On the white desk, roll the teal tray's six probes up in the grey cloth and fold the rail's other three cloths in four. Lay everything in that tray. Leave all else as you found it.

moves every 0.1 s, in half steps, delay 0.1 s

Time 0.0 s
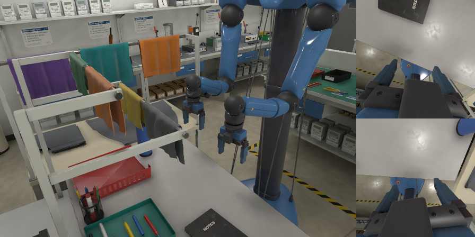C526 R513654542500600500428500570094e562621600 L548654470500600500428500570094e614614512

hold
E500510
E500536
E500568
E500593
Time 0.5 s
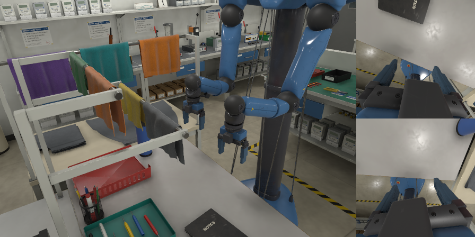C526 R513654542500600500428500570094e562621600 L548654470500600500428500570094e614614512

E500599
E500583
E500552
hold
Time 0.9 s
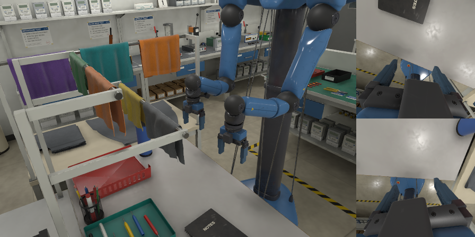C526 R513654542500600500428500570094e562621600 L548654470500600500428500570094e614614512

hold
hold
hold
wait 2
B501501499
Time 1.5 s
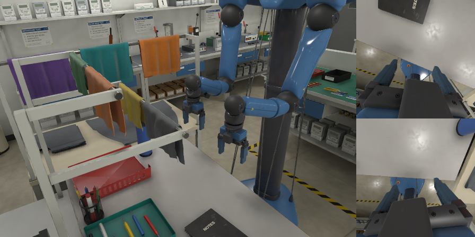C526 R513654542500600500428500570094e562621600 L548654470500600500428500570094e614614512

B506509493
B514522483
B520532474
B521534473
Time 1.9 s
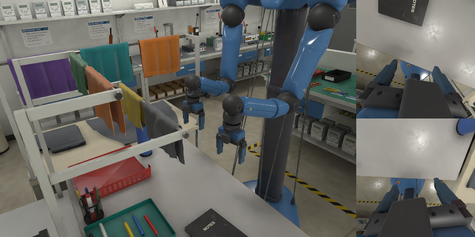C526 R512654540500600499431501572094e563621596 L545653468500600499431501572094e613614507

B517527480
B509513491
hold
B499497500
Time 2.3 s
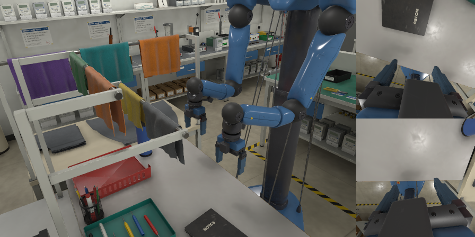C526 R514654530499600501434499575094e567621586 L543655456500600501434499575094e612614494

B499499498
L501498503 B501502497
B502504497
B503506498
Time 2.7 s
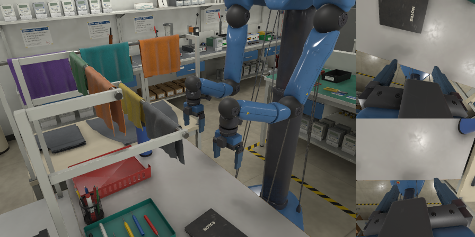C526 R513654535500600499435501576094e567621587 L542653461500600499435501576094e611614495

B504507497
B504507496
B504506495
B504506494
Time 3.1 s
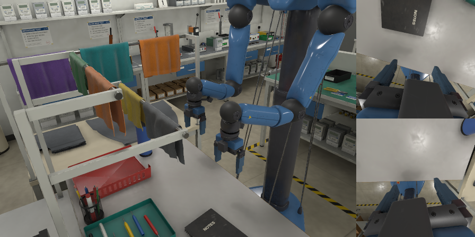C526 R513654531500600500435500576094e568621584 L542654456500600500435500576094e611614492

B504506494
B504507494
B505508494
B506509493
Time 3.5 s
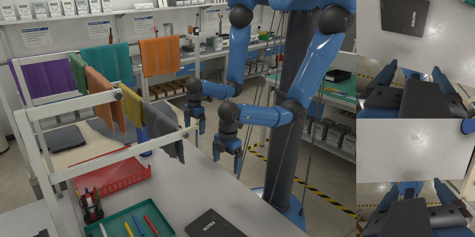C526 R513654530500600500437500578094e569621582 L540654455500600500437500578094e610614489

B506509493
B505509493
B505509493
B506509493
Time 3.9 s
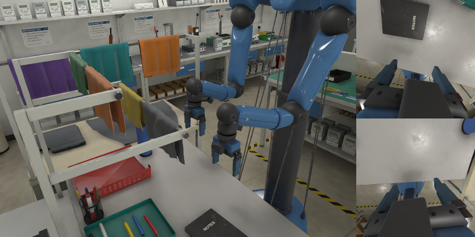C526 R513654528500600500439500579094e570621579 L538654452500600500439500579094e609614484

B506509493
B506509493
B505509493
B505509493
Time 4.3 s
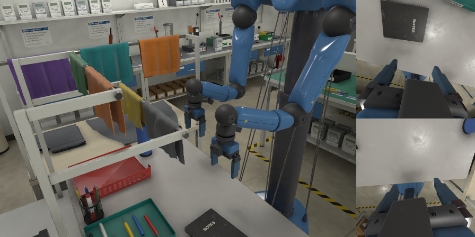C526 R513654525500600500440500580094e571621575 L537654449500600500440500580094e608614480

B505508493
B505508494
B505507494
B505507494
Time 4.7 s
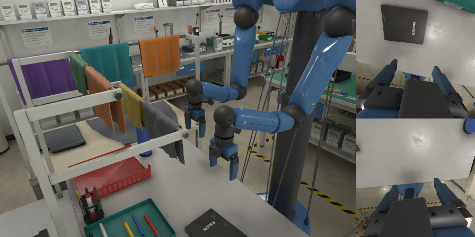C526 R513654524500600500442500581094e572621572 L535654447500600500442500581094e607614476

B504507495
B503506495
B503505496
B503505496
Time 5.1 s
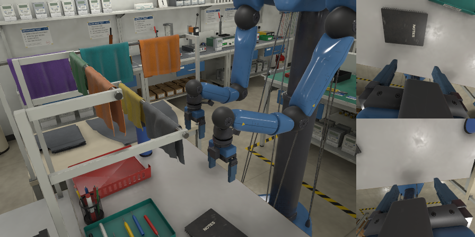C526 R513654522500600500443500582094e573621569 L534654445500600500443500582094e606614473

B503504497
B502503497
B502503498
hold
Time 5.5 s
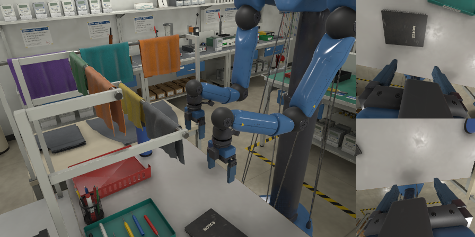C526 R513654521500600500444500583094e573621568 L533654444500600500444500583094e606614471

hold
hold
hold
hold
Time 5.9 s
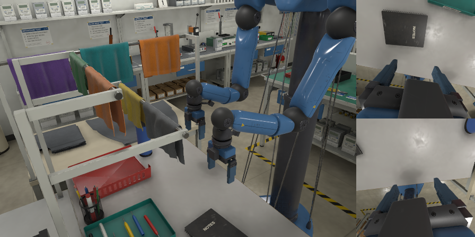C526 R513654521500600500444500583094e573621567 L533654444500600500444500583094e606614471

hold
hold
hold
hold
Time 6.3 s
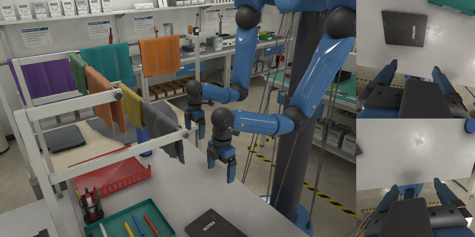C526 R513654521500600500444500583094e573621567 L533654444500600500444500583094e606614471

hold
hold
hold
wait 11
E506487
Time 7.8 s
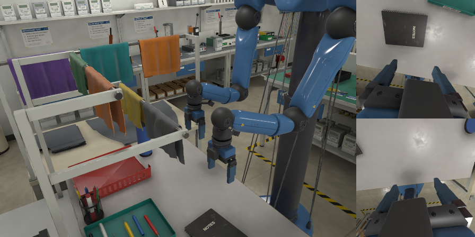C526 R513654521500600500444500583094e573621567 L533654444500600500444500583094e606614471

E517462
E528437
E531428
E525443
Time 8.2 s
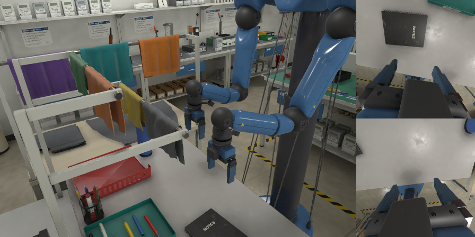C526 R513654521500600500444500583094e573621567 L533654444500600500444500583094e606614471

hold
hold
hold
hold
